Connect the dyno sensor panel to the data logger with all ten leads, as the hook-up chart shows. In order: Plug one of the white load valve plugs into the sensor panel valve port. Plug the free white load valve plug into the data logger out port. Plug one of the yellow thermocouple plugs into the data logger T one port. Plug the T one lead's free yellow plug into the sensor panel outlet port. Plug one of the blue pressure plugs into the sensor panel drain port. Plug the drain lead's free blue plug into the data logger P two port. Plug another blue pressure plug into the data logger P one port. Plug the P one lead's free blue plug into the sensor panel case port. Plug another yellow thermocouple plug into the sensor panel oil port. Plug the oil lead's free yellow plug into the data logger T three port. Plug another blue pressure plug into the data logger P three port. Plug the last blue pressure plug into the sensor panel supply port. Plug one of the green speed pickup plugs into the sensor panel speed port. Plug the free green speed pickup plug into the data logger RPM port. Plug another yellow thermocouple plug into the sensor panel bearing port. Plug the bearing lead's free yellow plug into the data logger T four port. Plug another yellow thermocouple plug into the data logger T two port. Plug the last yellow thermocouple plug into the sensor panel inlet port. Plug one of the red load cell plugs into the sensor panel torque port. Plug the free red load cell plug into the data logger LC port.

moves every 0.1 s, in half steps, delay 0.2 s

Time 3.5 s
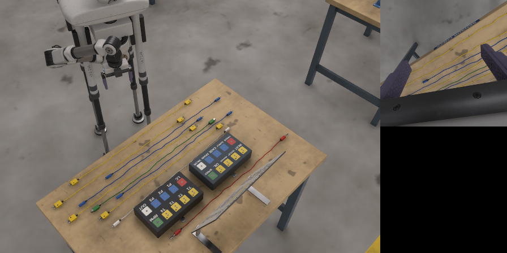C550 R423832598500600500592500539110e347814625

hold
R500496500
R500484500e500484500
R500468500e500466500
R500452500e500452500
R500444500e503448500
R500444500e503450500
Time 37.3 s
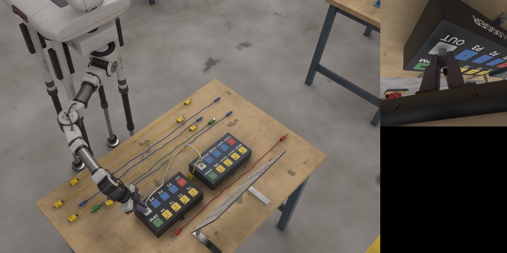C550 R460889465558581499501501600012e376830540

R499494499
R492480500
R483462500
R475446501
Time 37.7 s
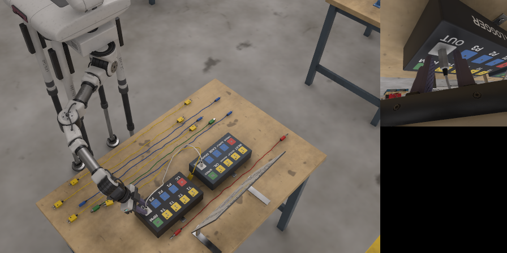C550 R460889465558582499501500600030e376830540

R470432502
R465416505499500504500
R456408511495498511500
R449408518485496527500
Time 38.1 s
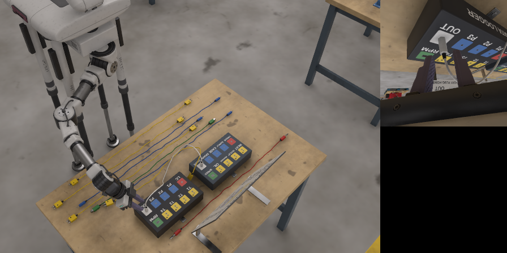C550 R456881465558582499501501600030e372825541

R441420524480492541500
R436434532477490550500
R432456540478490554500
R429476542480490553500e482426533
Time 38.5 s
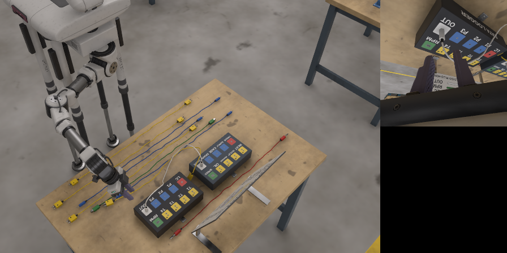C550 R445861468544590492498510600030e366808545

R433494541483490550500e482460524
R446508534485492544500e483488514
R457514525489494537500e489502506
R471514516493496527500e494508500
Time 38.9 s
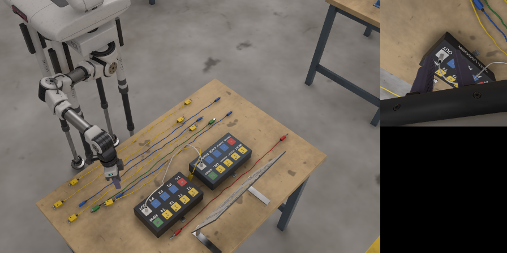C550 R433855475515597482487520597030e362793552

R482510510498496517500e499506499
R493506504
hold
hold
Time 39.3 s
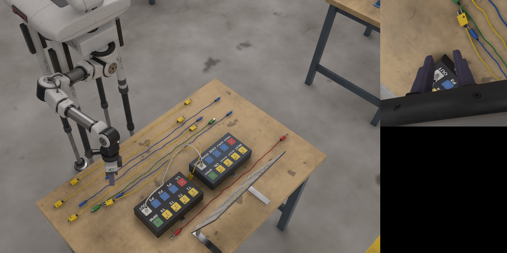C550 R425857479493597475478523595030e360793553

hold
B504504500
B512513501
B522523502
B529531502
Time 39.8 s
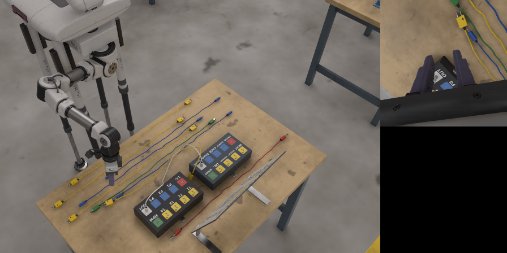C550 R425857480492597475477522595030e361793552

B531532502
B528529502
B519520501
B509509500
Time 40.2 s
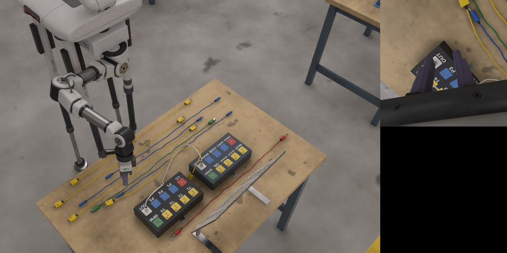C550 R441857480492597475477522595030e376793552

hold
hold
hold
hold
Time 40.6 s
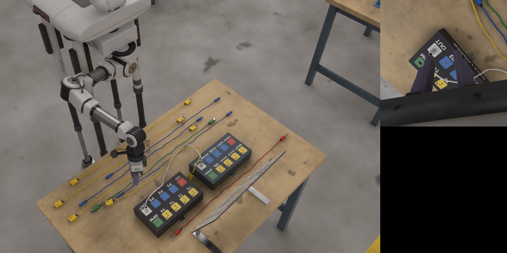C550 R449857480491596475476522595030e384793552

hold
hold
hold
R487510510
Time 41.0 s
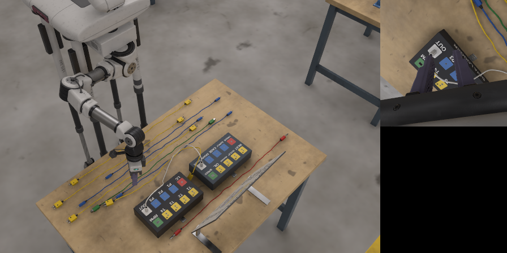C550 R448857480492597475476522595030e384793552

R471516522500500503500
R451506533496504513500e466504520
R444492538490506527500e472510515
R448504533486510543500e496510499
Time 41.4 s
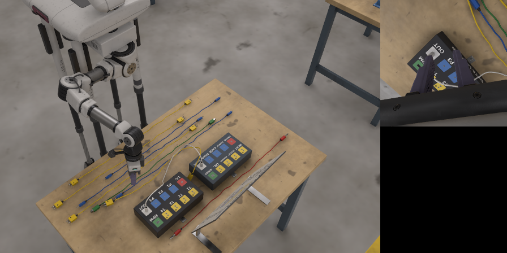C550 R446859482491596475476522595030e381793554

R454528522484510554500e532496481
R465550510485506561500
R473560502488502564500
R479568499494498564500
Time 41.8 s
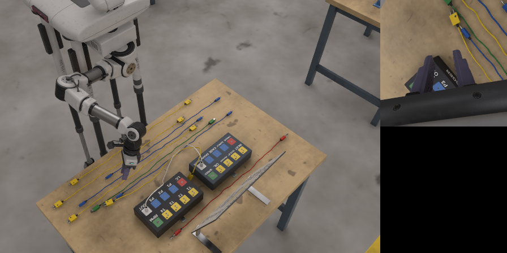C550 R436859488471591470476524594030e380794554

R480572497499494561500
R479582496509488548500
R480592495517486531500
R479588493517488517500
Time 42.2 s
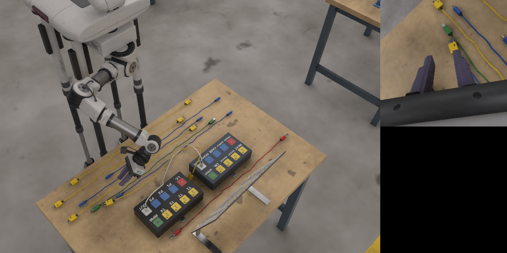C550 R430873488433565463465516592030e396797545

R480574492511490508500
R483554492
R487536493
R493518496
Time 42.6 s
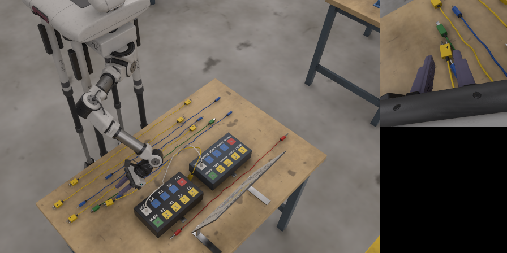C550 R426890487426557464456501590030e401807541

hold
hold
hold
R491506494
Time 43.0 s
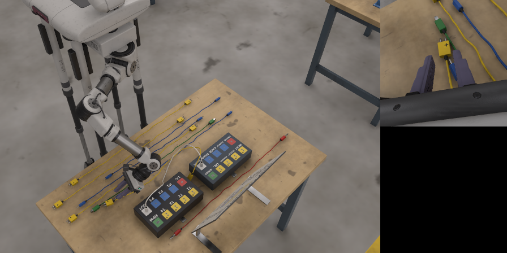C550 R424895486427557463455500590030e401810541

R480514489
R469524483
R464528482
R467528485
R474524486
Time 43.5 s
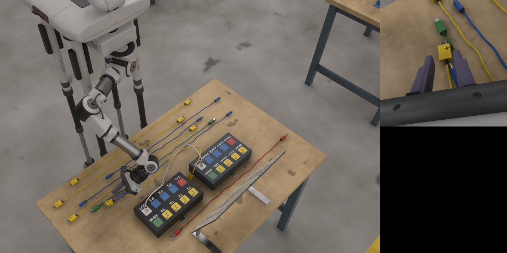C550 R421897484427557463455500590030e399811541

R484518490
R489512495
R496506496
R500502494
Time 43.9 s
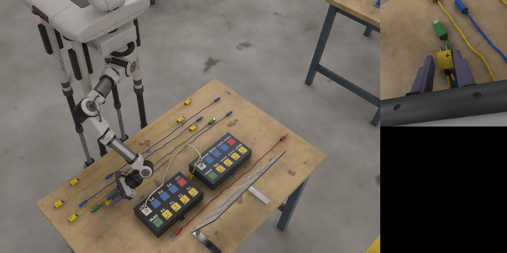C550 R416902482427557463455500590030e397814541

R506502491
R506502491
R504502493
R503502494
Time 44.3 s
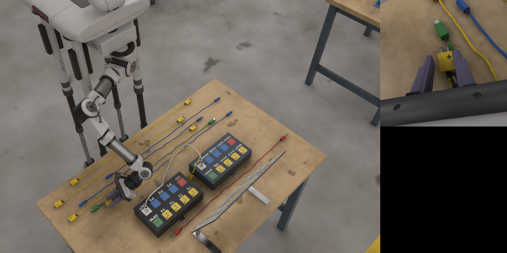C550 R415903480427557463455500590030e398815541

R503504497
R501508499
R500510500
R500508500
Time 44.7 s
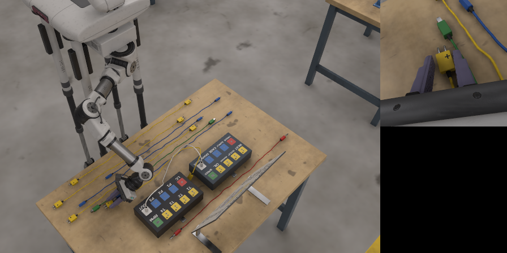C550 R416904479427557463455500590030e399815541

R500504500
hold
R500506500501500499470
hold
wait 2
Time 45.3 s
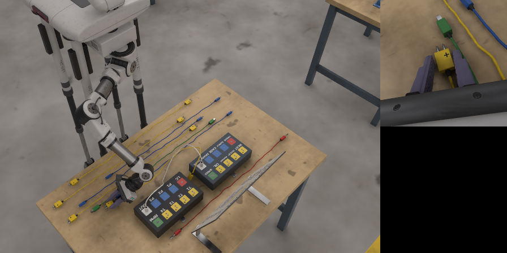C550 R416905479426557463455500589030e399816540

hold
hold
hold
hold
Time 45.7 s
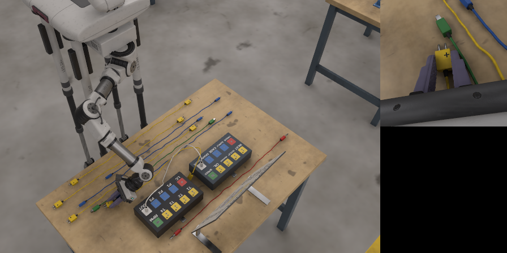C550 R416905479427557464456500590023e399816540

R509484503
R518460507
R530432509504498501500
R538420512510494504500
R548414511523480508500
R552416509537468514500
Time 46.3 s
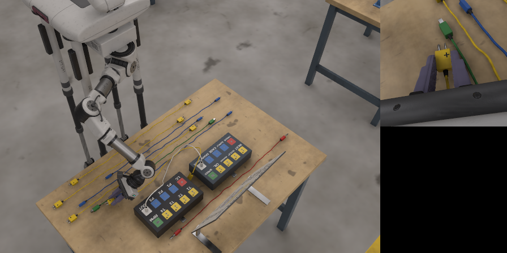C550 R419898480427558464455499589023e399811541

R554422508545460516500
R554430508548456516500
R555440506548454516500
R554448505548454519500
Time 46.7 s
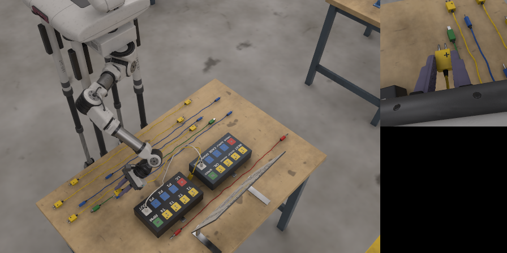C550 R428883482429560463443480580023e403799542

R552454504548454519500
R554458505548452519500
R555460503547450518500e513496498
R555464503546450519500e513504496
